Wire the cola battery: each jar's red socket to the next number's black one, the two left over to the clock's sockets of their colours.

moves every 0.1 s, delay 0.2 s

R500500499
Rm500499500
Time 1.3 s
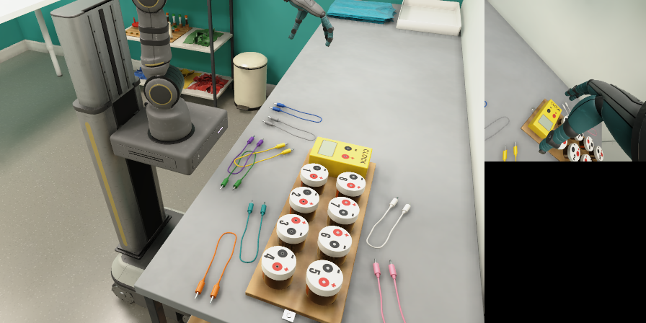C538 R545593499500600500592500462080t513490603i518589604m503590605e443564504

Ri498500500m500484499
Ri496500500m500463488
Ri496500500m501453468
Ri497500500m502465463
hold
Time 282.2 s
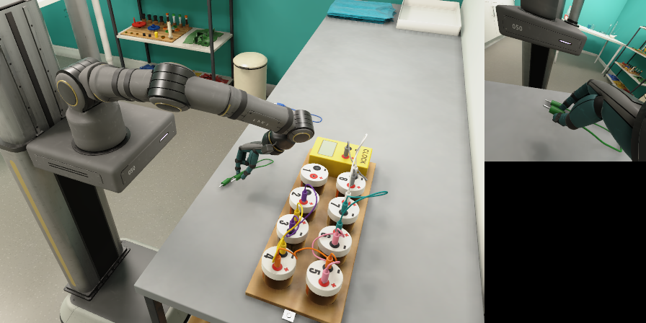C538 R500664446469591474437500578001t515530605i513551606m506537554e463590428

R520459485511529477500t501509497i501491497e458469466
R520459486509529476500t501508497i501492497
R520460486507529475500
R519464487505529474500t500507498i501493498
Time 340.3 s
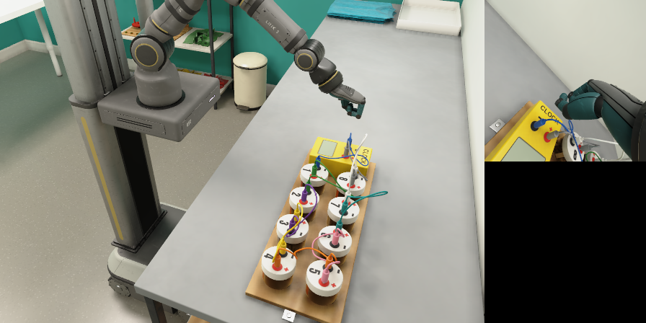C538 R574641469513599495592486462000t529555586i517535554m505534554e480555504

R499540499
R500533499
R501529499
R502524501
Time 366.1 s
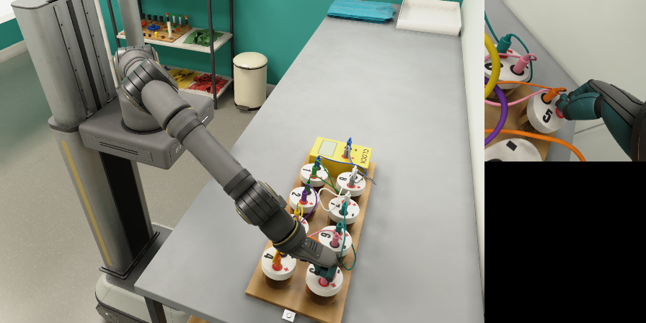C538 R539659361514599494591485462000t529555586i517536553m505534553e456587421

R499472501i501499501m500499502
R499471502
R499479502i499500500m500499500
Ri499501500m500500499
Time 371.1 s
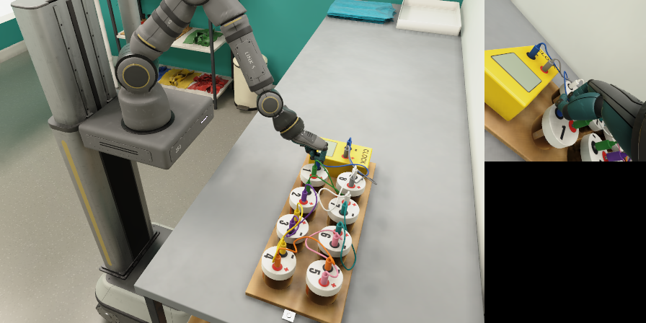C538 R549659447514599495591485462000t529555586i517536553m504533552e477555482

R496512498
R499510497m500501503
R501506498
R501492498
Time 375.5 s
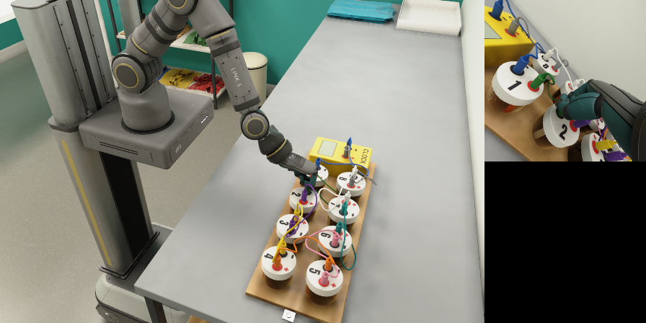C538 R539660424514599494592485463000t529555586i517536552m504534554e473554464

R499470501i501500501
R499479501i501500500m500500499
hold
hold
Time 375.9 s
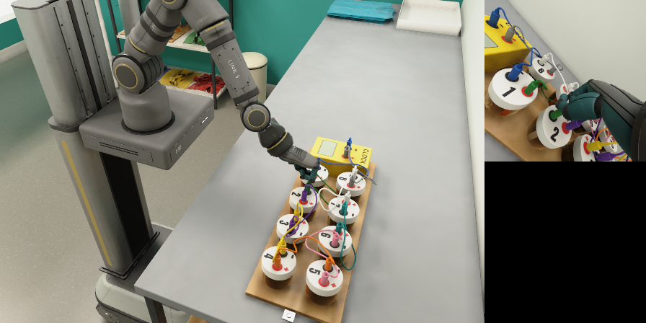C538 R539654424513599495592486462000t529555586i517535554m504533554e468551464

hold
hold
R495500485
R490501473
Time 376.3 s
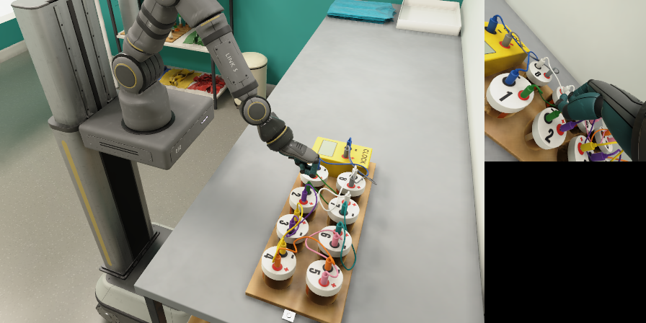C538 R539651424513599495592486462000t529555586i518535554m504533554e466549464

R489504470
R491509478
R496515489
R499522495
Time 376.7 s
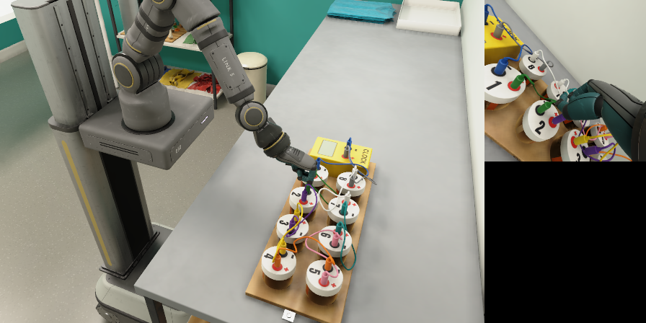C538 R536651418513599495592486462000t529555586i518535554m504533554e465550461

R500527498m500501500
R501528498
R502523500
R501518501i499500500m501500500
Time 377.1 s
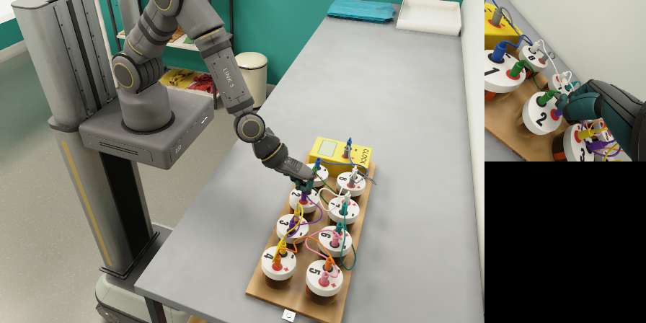C538 R536657416513599495592486462000t529555586i518535554m504534553e468552458

R499515503
R495513504
R495512502m500499501
R495512499
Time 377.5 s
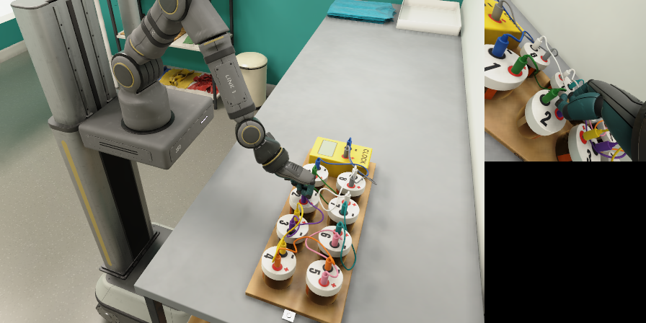C538 R536659416514599494591485462000t529555586i517536552m505535553e471555458

R497512498i500499502
R499510498
R499496499m500498501
R497480498
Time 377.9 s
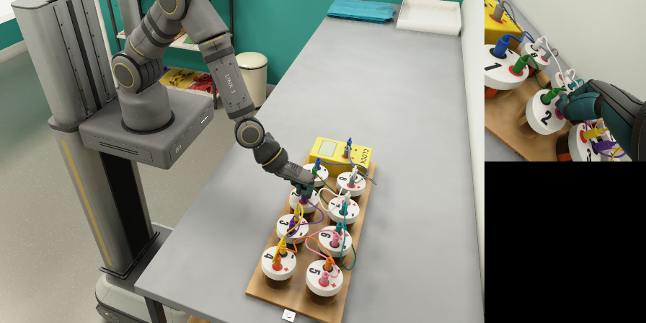C538 R536659416514599494592485463000t529555586i517536552m505535553e471555458

R493473488
R489470475e475488491
R485479463e481495484
R484490458i501500500m500501500e487501482
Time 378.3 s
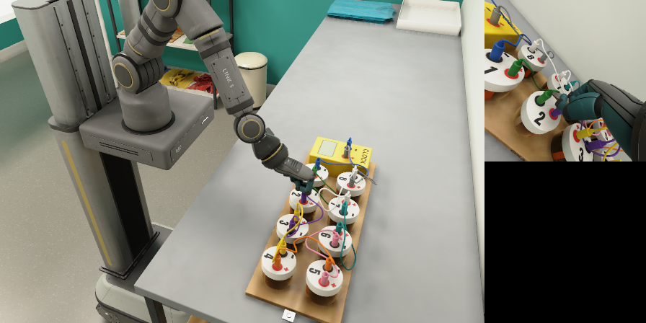C538 R535655415513599495592486462000t529555586i517535554m505533554e467552458

R487500465
R490507476
R495515487
R498521493
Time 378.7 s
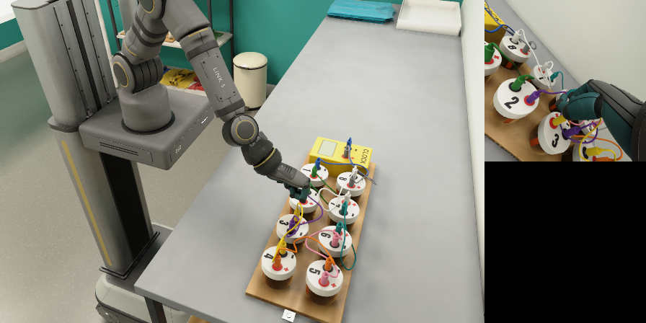C538 R530651404513599495592486462000t529555586i518535554m505534554e462552453

R500527496
R501528498
R502524501m499500500
R502518503i499500500
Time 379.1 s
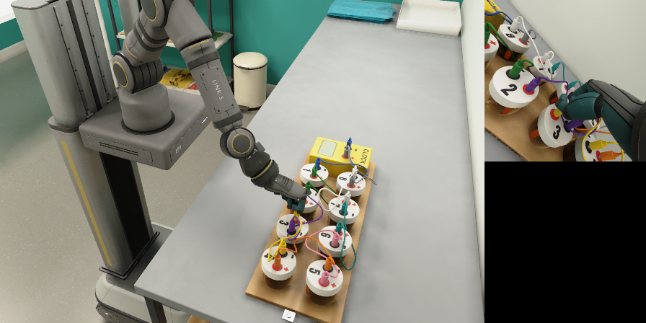C538 R529657401513599495592486462000t529555586i518535554m505534554e464555449

R500514504
R497514504
R496513501i500500502
R496512498
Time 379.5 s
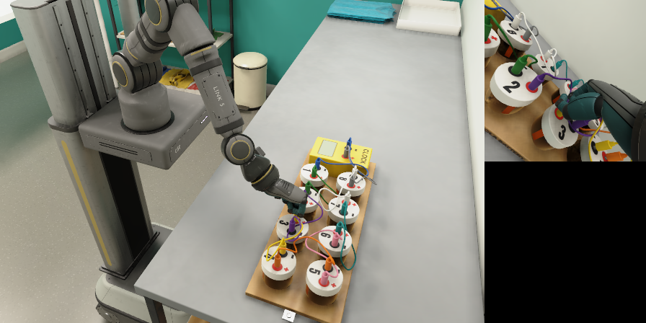C538 R530659401514599494591485462000t529555586i517535552m504534553e466557448

R499511497i500500502
R501509497i500499503m501500501
R500494498
R498479497
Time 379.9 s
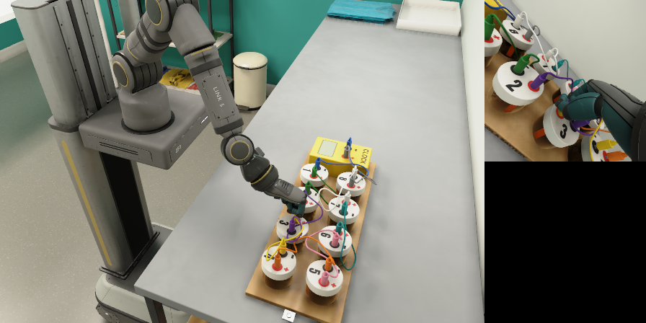C538 R530660401514599494592485463000t529555586i517536552m504534553e466557448

R493472486
R490471475m500499500
R489483473i500500499
R492498479
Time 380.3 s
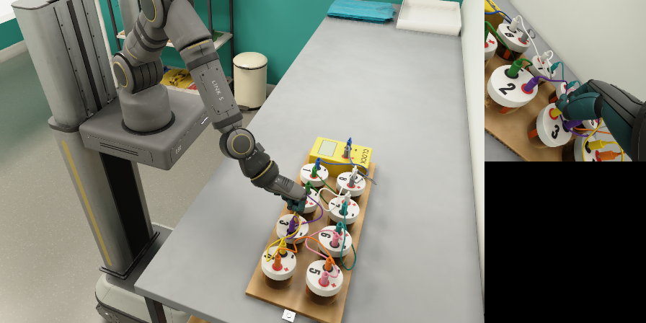C538 R529655399513599495592486462000t529555586i517535554m505534554e463555449

R496511489
R498521496
R500526498m500501500
R501528498
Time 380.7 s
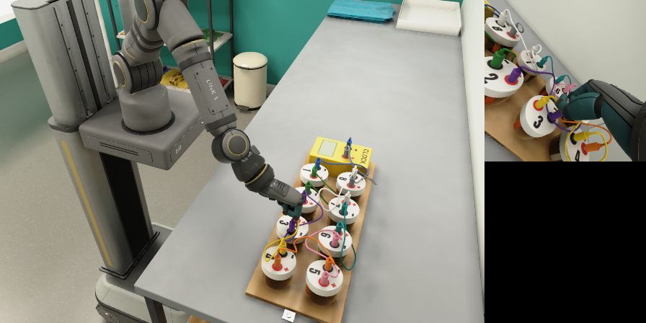C538 R526654393513599495592486462000t529555586i517535553m505533554e461555447

R502524500m499500499
R501519502
R499514503
R496513504
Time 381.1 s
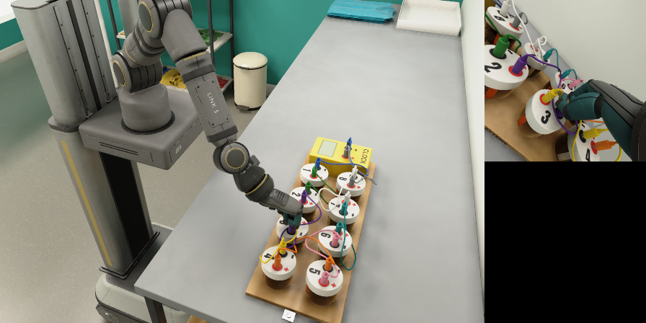C538 R527659393514599495592485462000t529555585i517535553m505534553e463558444

R495513502
R496512499i500500502
R498512498
R500510498
